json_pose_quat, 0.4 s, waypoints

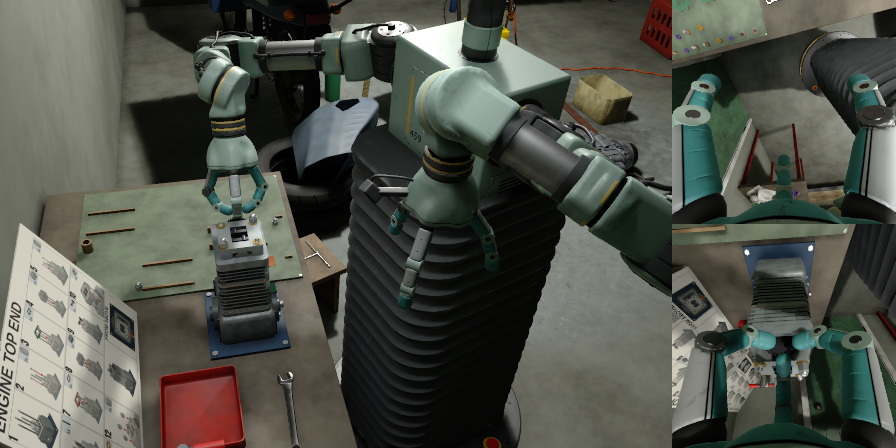R 448 -109 219, 11 36 -93, -64 74 21, 21, tips 0 -19 133, 16 9 133, -16 8 132. L 338 301 386, 0 0 -100, 0 -100 0, 142, tips 0 82 147, 71 -41 147, -71 -41 147. Base. Camera 790 778 971, -41 -66 -63, -86 51 3
{"right": {"position": [0.448, -0.109, 0.219], "rotation": [0.114, -0.330, 0.925, 0.152], "gripper": 0.021, "thumb": [0.000, -0.019, 0.133], "index": [0.016, 0.009, 0.133], "middle": [-0.016, 0.008, 0.132]}, "left": {"position": [0.338, 0.301, 0.386], "rotation": [0.001, 1.000, 0.001, -0.001], "gripper": 0.142, "thumb": [0.000, 0.082, 0.147], "index": [0.071, -0.041, 0.147], "middle": [-0.071, -0.041, 0.147]}, "base": [0.000, 0.000, 0.000]}

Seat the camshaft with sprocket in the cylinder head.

{"right": {"position": [0.447, -0.114, 0.227], "rotation": [0.123, -0.367, 0.911, 0.143], "gripper": 0.054, "thumb": [0.000, -0.033, 0.135], "index": [0.029, 0.016, 0.135], "middle": [-0.036, 0.019, 0.135]}, "left": {"position": [0.339, 0.302, 0.386], "rotation": [0.000, 1.000, 0.001, -0.001]}, "base": [0.000, 0.000, 0.001]}
